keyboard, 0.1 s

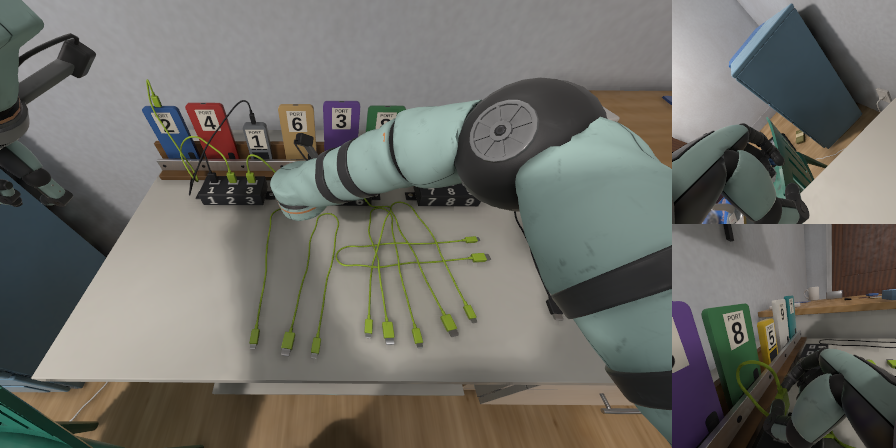R 61 373 447, 11 59 80, 99 -11 -5, 4, tips 16 28 91, 16 52 92, 6 38 53. L -324 220 204, 1 100 0, 100 -1 0, 15, tips 14 -20 90, 14 -59 92, 5 -37 62. Base. Head 0 33. Camera 433, 0 77 63, 100 0 0

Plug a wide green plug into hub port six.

R> d6 r1 e2 x4 thumb 0 -1 1 index -1 1 1
